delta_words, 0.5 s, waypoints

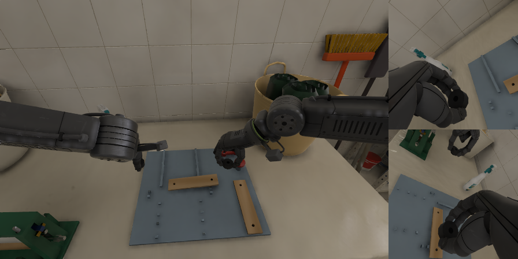R 93 380 317, 0 100 0, -93 0 36, 22, tips 13 20 105, 20 55 105, 5 55 105, -9 36 47, -18 35 43. L -157 378 314, 0 100 -1, 33 0 -94, 21, tips 12 -22 104, 20 -57 105, 5 -55 105, -8 -35 47, -18 -35 43. Base. Camera 660, 0 63 77, 100 0 0

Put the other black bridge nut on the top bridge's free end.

R left 1 tipaway 0 close 15t500513497i499495498m500492497r500500500l500500500 L left 1 tipaway 0 close 15t501488497i499507498m501505498r500500500l501501501 B491560497
